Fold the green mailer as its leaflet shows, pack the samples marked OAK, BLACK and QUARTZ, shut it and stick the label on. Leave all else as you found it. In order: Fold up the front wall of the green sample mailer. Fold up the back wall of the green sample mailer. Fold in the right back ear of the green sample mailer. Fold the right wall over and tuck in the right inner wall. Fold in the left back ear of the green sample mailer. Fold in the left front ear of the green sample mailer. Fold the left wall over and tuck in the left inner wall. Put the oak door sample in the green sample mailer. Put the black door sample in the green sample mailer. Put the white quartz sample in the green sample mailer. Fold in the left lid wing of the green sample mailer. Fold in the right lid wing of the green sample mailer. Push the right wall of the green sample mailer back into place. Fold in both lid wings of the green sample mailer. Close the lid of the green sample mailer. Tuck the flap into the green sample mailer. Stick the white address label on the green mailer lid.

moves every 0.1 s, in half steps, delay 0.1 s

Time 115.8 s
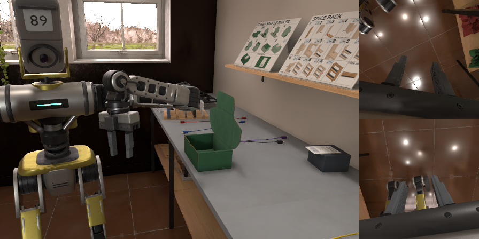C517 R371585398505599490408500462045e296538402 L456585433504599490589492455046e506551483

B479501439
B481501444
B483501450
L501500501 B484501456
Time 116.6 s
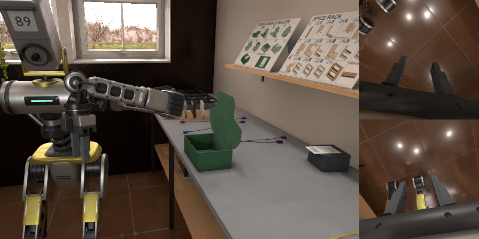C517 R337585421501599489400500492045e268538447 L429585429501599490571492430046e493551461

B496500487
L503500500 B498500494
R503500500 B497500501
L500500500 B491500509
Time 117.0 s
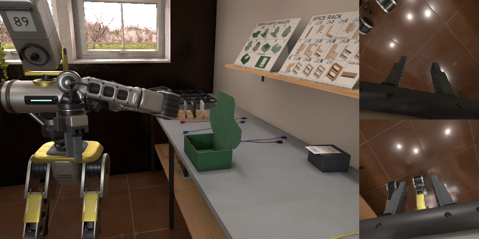C517 R333585425501599489400500496045e265538454 L425585429500599490568492427046e490551458

B483500519
B474499529
R501500501500498500500 L503500503 B465499538
B457498547
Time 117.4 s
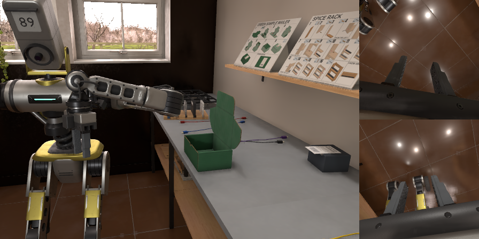C517 R338585429501599490400500491045e268538455 L429585438501599490571492430046e493551471

B451498554
B446497560
R500500500 B441496566
B436496571
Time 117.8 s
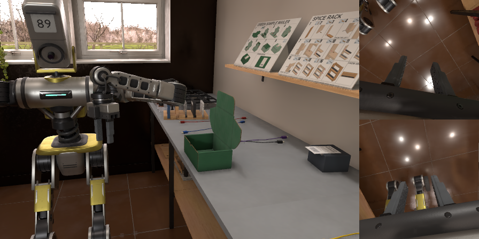C517 R350585445503599490403500474045e277538459 L439585468502599490582492443046e496552511

B433496574
B432495576
B431494578
B431495577
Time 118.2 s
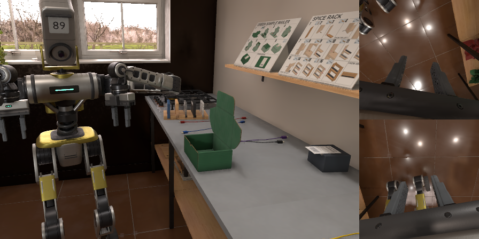C517 R362585470505599491412500453045e287538467 L443585512504599490592492462046e489552567

R500498500 B432495575
B435496573
L500500500501500499500 B439496569
L500500500 B443496564
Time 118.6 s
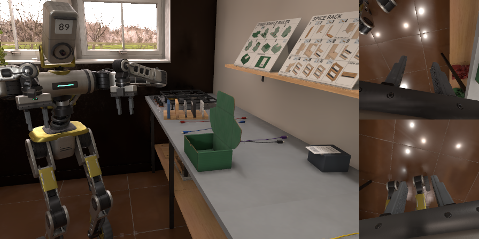C517 R368584497507599492425500434045e296538477 L437585558506599492599492485046e470552621

B448497558
R499502499 B455498551
L501500499 B462499542
B470499534
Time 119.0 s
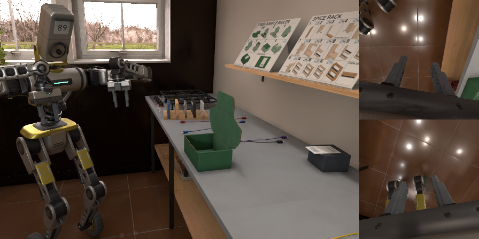C517 R368584519508599494438500422045e301538486 L425585591508599493600492503046e446551659

L500500497 B478499525
R500500497 B486500516
L501502496 B495500507
B507500510
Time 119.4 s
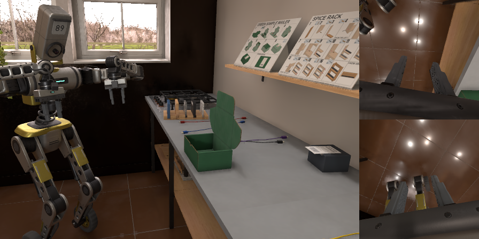C517 R366585529509599494444500417045e303538491 L418585605509599494599492511046e433551674

B521501524
L503502500 B534502542
B544502555
L501500501 B550502563
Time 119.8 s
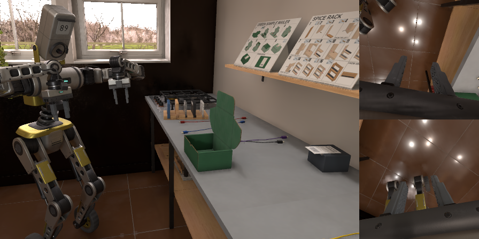C517 R379584528510599495450500413045e318538486 L425585608509599495598492518046e436551678

L501500501 B552503565
R501500501 B549503561
B541502551
B529501537
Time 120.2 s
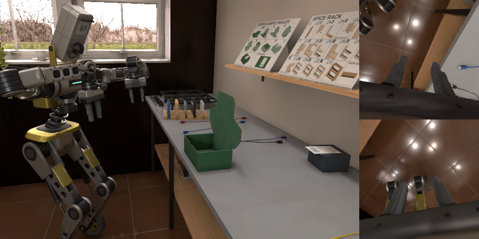C517 R415585530510599497468500405045e363538477 L445585618510599497593492536046e441551688

B515501521
L496498499
R496498499 L497498497
R496500499
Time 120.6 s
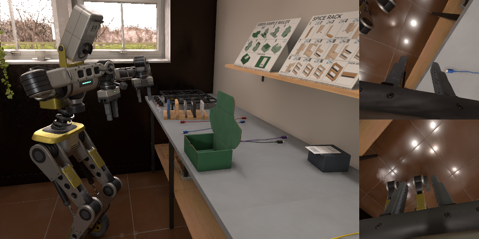C517 R428585533510599498475500403045e381538476 L452585623510599497590492543046e443551693

hold
hold
hold
L526506552501506501500
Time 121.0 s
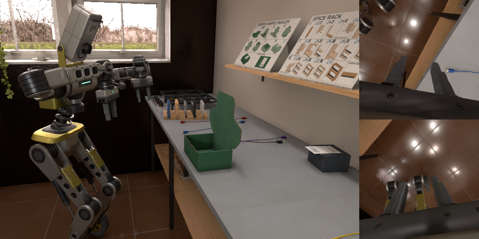C517 R427585533510599498475500403045e379538476 L451585622510599498590492543046e442551692

L553512604502514504497
L563514628502516504500
L563512625503516503500
L562512624503516503500
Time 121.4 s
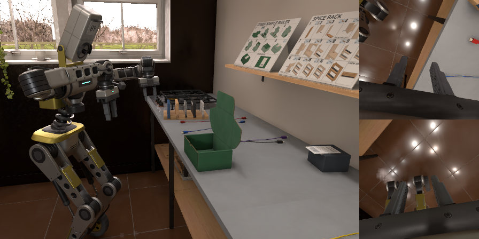C517 R427585533510599498475500403045e379538476 L460587640507600497593494535043e432554705

L563514625502514504500
L565514627503514503500
L563514625504516504500
L563514625504516504500
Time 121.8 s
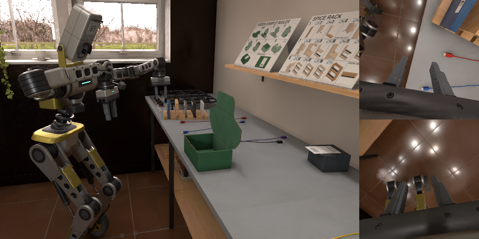C517 R427585533510599498475500403045e379538476 L474590667504600498597496524043e420555714

L565514624503516503500
L565514624503516503500e515496492
L560512614503514503500e528496485
L538508571501508501500e519498488
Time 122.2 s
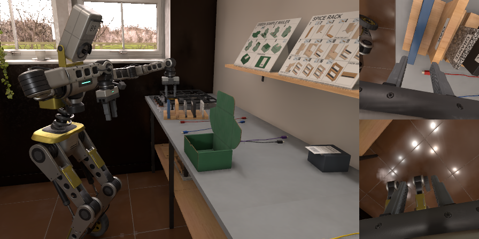C517 R427585533510599498475500403045e379538476 L488593695501600499599500512043e420555714

L513504524503504500500
hold
hold
hold
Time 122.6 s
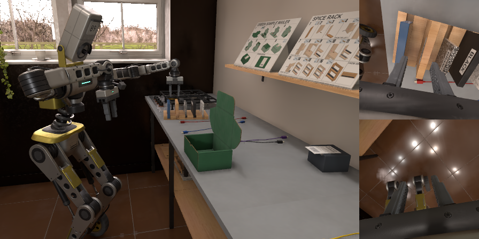C517 R427585533510599498475500403045e379538476 L492594704500600500600500508043e423555713

hold
L517522505500502500500
L532544513500504500500
L524554509
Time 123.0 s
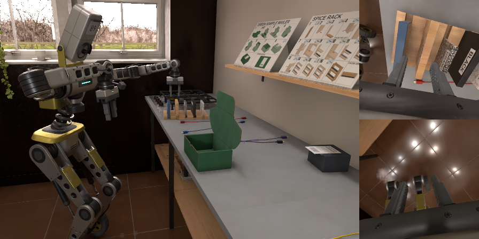C517 R427585533510599498475500403045e379538476 L494595704500600500600500508043e424555712

L509550503
L500546500
L500542500
L500526500
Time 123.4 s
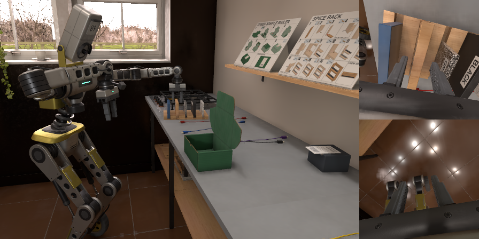C517 R427585533510599498475500403045e379538476 L497606705500600500600500507043e425558711

hold
hold
L500500500500500500483
hold
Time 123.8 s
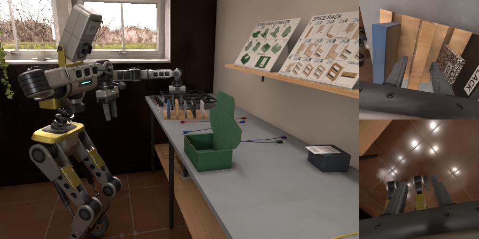C517 R427585533510599498475500403045e379538476 L497610705500600500600500507043e425559711

hold
hold
L500500500500500500474
hold
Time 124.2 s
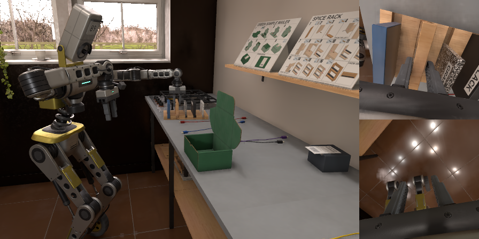C517 R427585533510599498475500403045e379538476 L497610705500600500600500507018e425559711

hold
hold
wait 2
L501472496
L502442486
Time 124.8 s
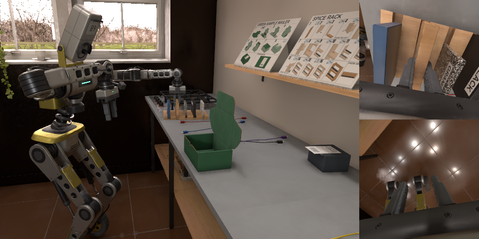C517 R427585533510599498475500403045e379538476 L497609705499600500600501507018e425559711

L504422457
L506418429
Re499500499 L506422406e532476475
L508428392
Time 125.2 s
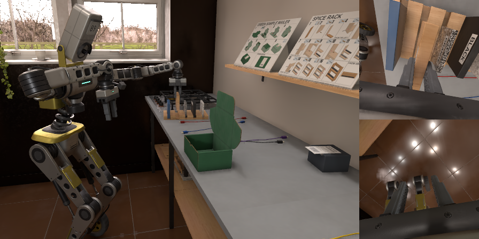C517 R427585533510599498475500403045e379538476 L498593694500600500600500507018e428556709

L508434384
L506444380499498499500e540476455
L500462377501494493500e530472462
L492478374504488487500
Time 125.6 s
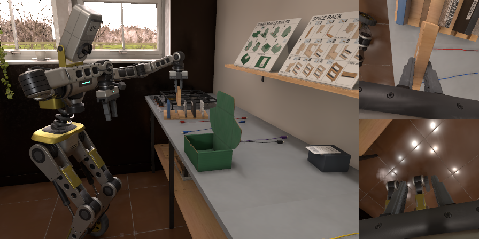C517 R427585533510599498475500403045e379538476 L499580669501600500600499508018e437551700

L486496372505484483500
L483508372506480479500
L483510372506478476500
L480510372505478477500e535480434
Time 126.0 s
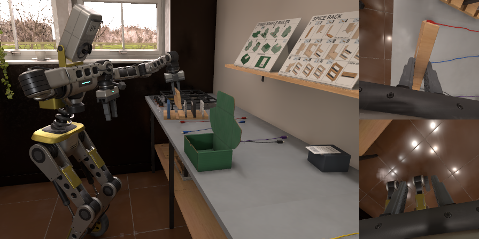C517 R427585533510599498475500403045e380538476 L496580641515599507597484520018e443549691

L480510372506478479500e533472424
L480508372506478476500e533468407
L482508370506478476500e528470394
L480508372505478477500e519466383
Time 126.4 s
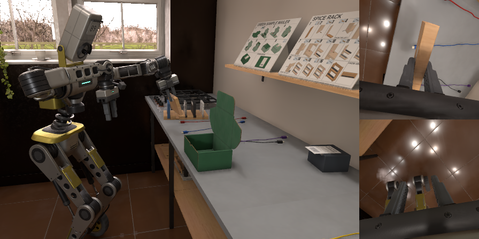C517 R427585533510599498475500403045e380538476 L492582612531594516588466534018e451544674

L479508373505478477500e509468371
L481506383506480479500e499480370
L489504427505488486500
L496502475
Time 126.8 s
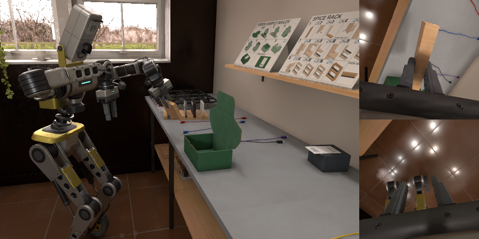C517 R427585533510599498475500403045e380538476 L488584586542587526575451544018e453538646

hold
hold
hold
hold
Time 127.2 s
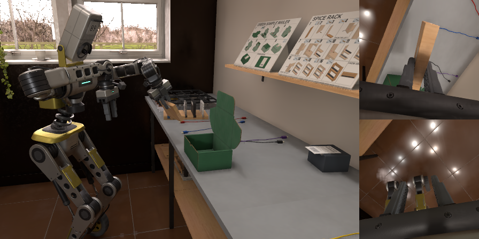C517 R427585533510599498475500403045e380538476 L488584585543587526574450545018e453538642

L499498501
L499498501
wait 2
B503500497
B513500490
B527500479
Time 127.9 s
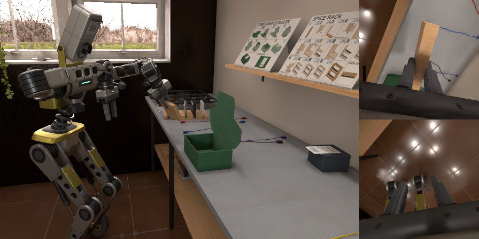C517 R427584533510599498474500403045e379538476 L488584584543587526575450544018e453538642

L503502497500500500500 B541499469
B551498461
R500502497 B557498456
B560497454
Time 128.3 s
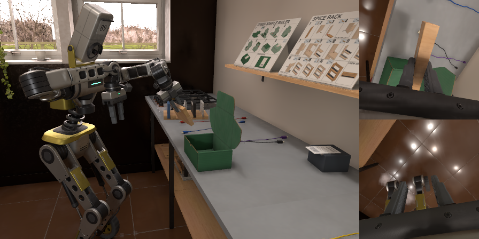C517 R438585520510599497465500406045e384538470 L504584565545587521579450536018e472538629

B559497456
B554498459
B545499465
B534499474
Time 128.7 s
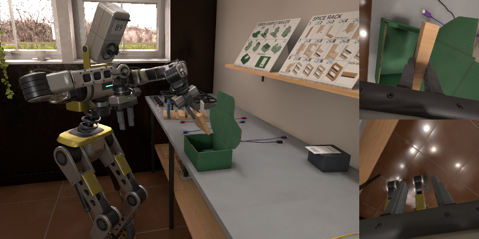C517 R451585501509599496453500412045e390538458 L522584538547587515583450526018e499538604

R499498501 L499496501 B520499484
R500498503
hold
R497498503 L499496504
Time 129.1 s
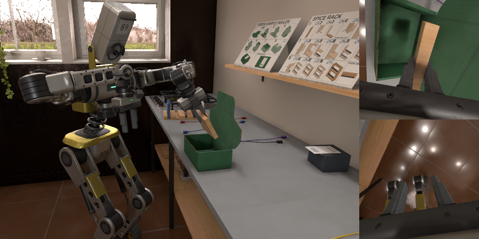C517 R454585495509599495449500414045e392538454 L526584529548587513584450522018e509538593

hold
hold
hold
L521536492501502493500
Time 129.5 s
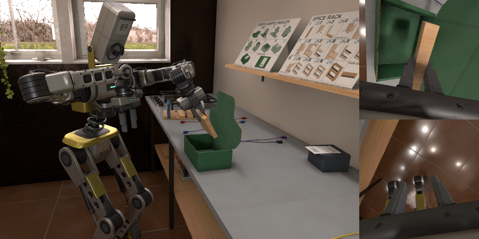C517 R453585496509599495449500414045e392538454 L526584530548587513584450523018e508538594

L541576486502506486500
L534592490505504483500
L516586498504502481500
L506576500504502481500
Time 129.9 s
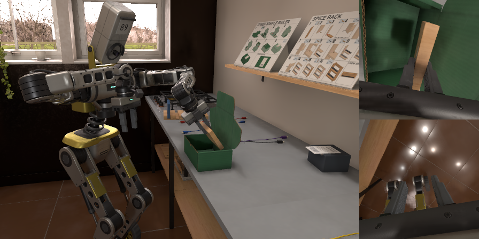C517 R454585496509599495449500414045e392538454 L532599528557581514579441519018e509545592

L504568501505500483500e494532483
L503554500504500484500e491522478
L503538500502500486510
hold
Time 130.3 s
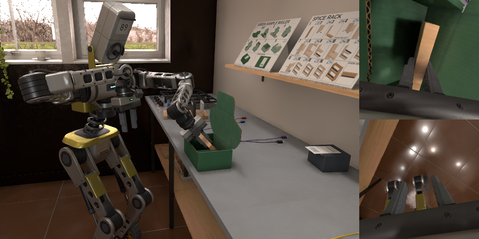C517 R453585496509599495449500414045e392538454 L533613528567573516571431517020e507552588

L501500501500500500522
L501496501499500510500
L500498500496500519516
L497504500494500527500
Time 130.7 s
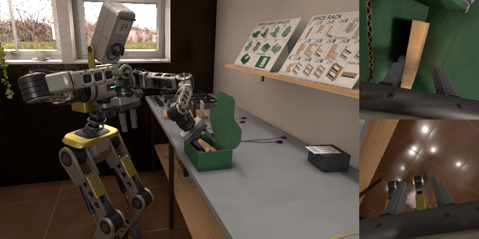C517 R453585496509599495449500414045e392538454 L534614528565575516572433517064e507553588

L497510500493500534511
L497518500491500536500
L499526499490500537506
L500532500491500533500
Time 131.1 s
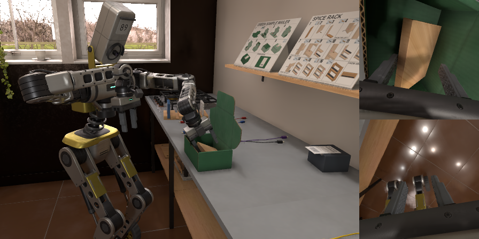C517 R453585496509599495449500414045e392538454 L533617528544589511587455521083e510555592

L501534501492500529500
L500534500494500524500
L500532500496500519500
L497520500497500509500
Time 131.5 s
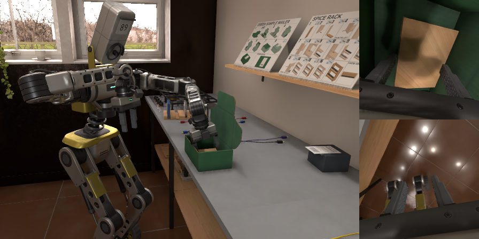C517 R453585496509599495449500414045e392538454 L533624528524597506594475523083e511560595

L493506499499500501503
L496500499500500500500
hold
hold
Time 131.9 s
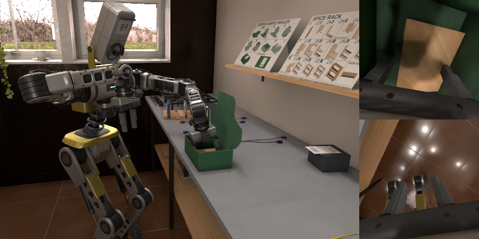C517 R453585496509599495449500414045e392538454 L532626528522597505595477523086e511562596

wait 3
L497464500500500503492
L493424502499500507473e506460505
L485400508496500510500e510448518
L475398523498500511497e511450529
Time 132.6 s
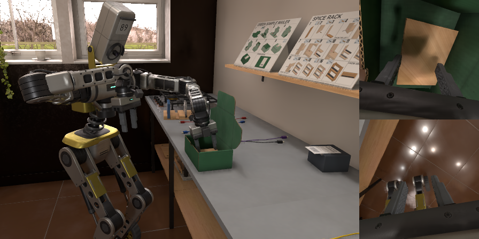C517 R453585496509599495449500414045e392538454 L532618528520598505595480523059e511558596

L466414556497500509500
L459436590499500504496
L455450612
L454454619501500501496
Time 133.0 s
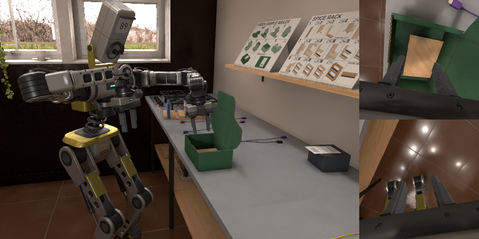C517 R453585495509599495449500414045e392537454 L524599539514599503596486523052e515549610

L453456620e495478611
L456458620501500501497
L471464618501502501500
L494474618502508504500
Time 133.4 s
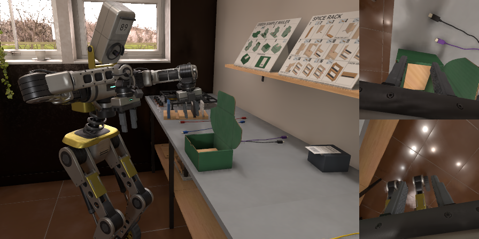C517 R453585496509599495449501414045e392538454 L515589565514599503596486523045e514545635

L529492615503514506500
L559506613502520507500
L573514612502522507500
L576514612502522504500
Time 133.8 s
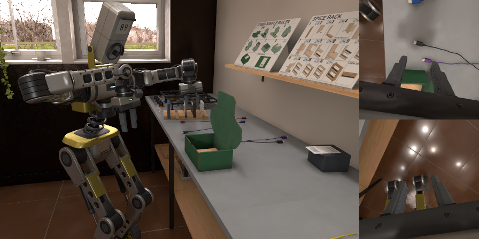C517 R453585496509599495449501414045e392538454 L520586590511599502598489513045e505548659

L576514609502524504500
L576512609502524507497
L577514611502524507500
L577514611502524504500
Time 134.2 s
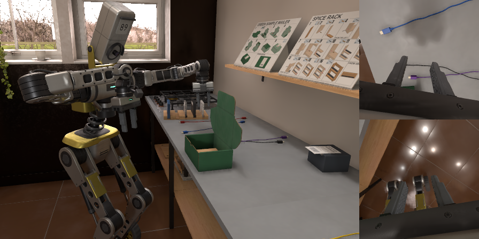C517 R453585496509599495449500414045e392538454 L536589614506600500600494496042e495552673

L577514611502524504500
L577512611502524504500
L576512609502524504500e510496490
L572512601502522504500e519492480
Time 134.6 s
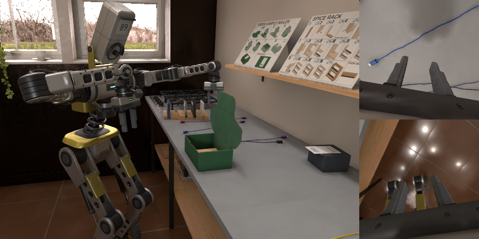C517 R453585496509599495449500414045e392538454 L553592639502600500598498478042e492553676

L546508562501514501500
L516504521
hold
hold
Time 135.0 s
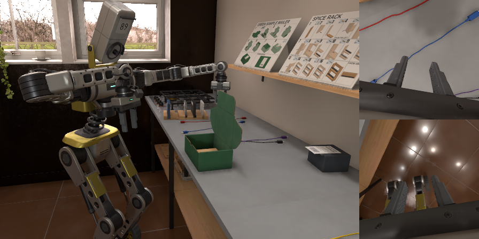C517 R454585496509599495449500414045e392537454 L562593653500600500595500468042e494552674

hold
hold
L501500499
hold
L501500499
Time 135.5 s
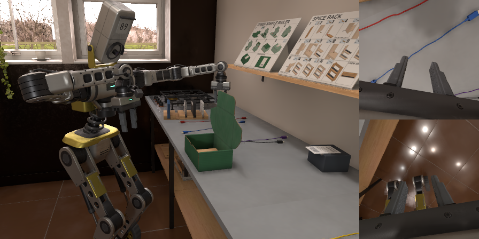C517 R453585496509599495449500414045e392537454 L562593653500600500595500468042e494552674

hold
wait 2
B500500504
B500500516
B501500532
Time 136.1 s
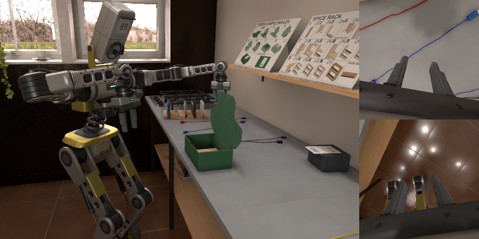C517 R454585496509599495450500414045e392537454 L562593653500600500595500468042e494552674

R501500501 L499500504 B502500547
B502500558
R501500501 L500500503 B502500565
L499500501 B502500567
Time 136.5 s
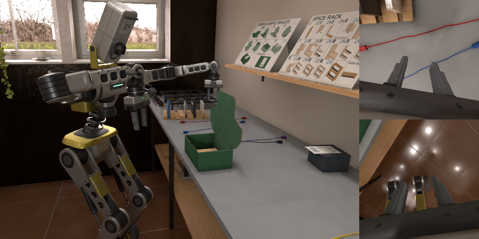C517 R465585503510599496461500408045e410537453 L552593674500600500598500481042e482552685

B502500564
B502500556
B502500544
L501500499 B501500529
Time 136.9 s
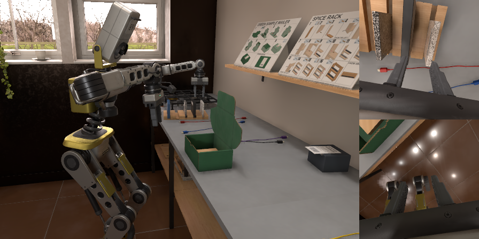C517 R480585516510599498480500402045e435537457 L532593701500600500600500500042e460552698

L503500497 B501500513
R497500497 L503500497
hold
hold
